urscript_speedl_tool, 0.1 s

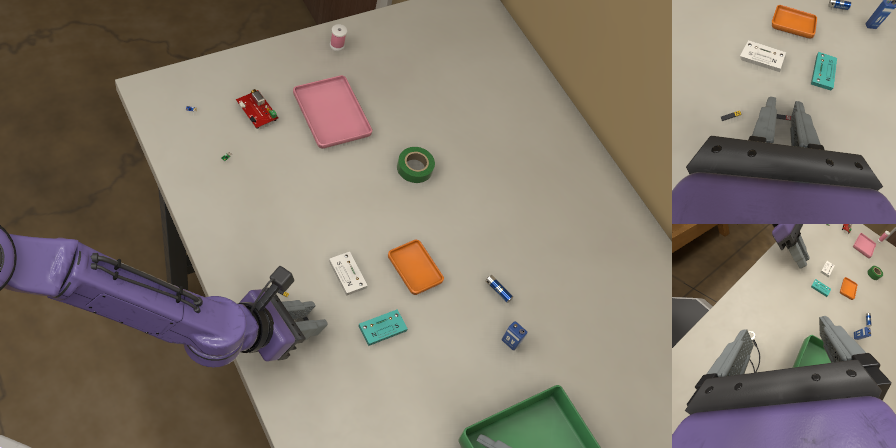R 292 1179 365, -51 62 60, 47 -38 80, 94. L 97 1308 645, 66 62 43, 54 0 -84, 24. Camera 2127, 9 85 53, 99 -10 0

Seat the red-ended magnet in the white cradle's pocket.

speedl(in_tool([0.000, 0.000, 0.000, 0.00, 0.00, 0.00]), a=5) # right
rq_move(0) # right
speedl(in_tool([0.022, -0.002, -0.020, 0.00, 0.00, 0.00]), a=5) # left
rq_move(208) # left
